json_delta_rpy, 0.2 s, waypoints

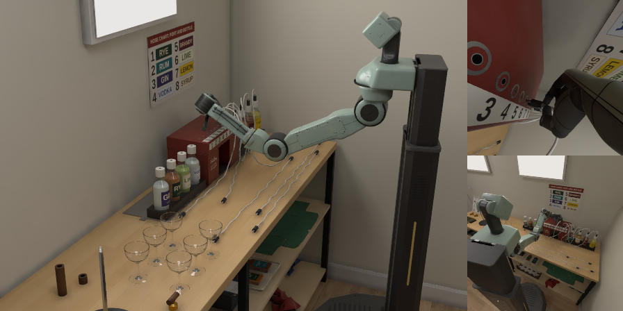R 718 -306 248, -52 -72 -46, 80 -60 3, 0, tips 19 45 127, 25 65 130, 8 54 76, -14 52 67. Base. Camera 155 2368 1125, 17 -91 -37, -98 -19 0

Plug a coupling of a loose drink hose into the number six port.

{"arm": {"position": {"x": 0.2, "y": -2.7, "z": -32.8}, "rotation": {"roll": 0.7, "pitch": 2.1, "yaw": 0.0}, "thumb": {"thumb_x": 4.3, "thumb_y": 7.3, "thumb_z": -2.1}, "index": {"index_x": 1.5, "index_y": -10.3, "index_z": -4.0}, "middle": {"middle_x": 0.0, "middle_y": 0.0, "middle_z": 0.5}, "ring": {"ring_x": 0.0, "ring_y": 0.0, "ring_z": -0.1}}}
